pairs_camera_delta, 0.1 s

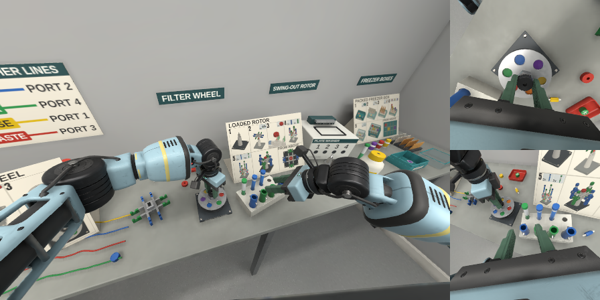R 161 114 498, -52 26 81, 68 -45 58, 42. L -54 173 614, 0 80 60, -74 -40 54, 31. Base. Camera 593, 0 -79 -61

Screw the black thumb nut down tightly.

R: position x=+0 y=+0 z=+0 | L: position x=+0 y=+0 z=+0 grip=+15 | base forward=+0 left=+0 turn_left=+0.0
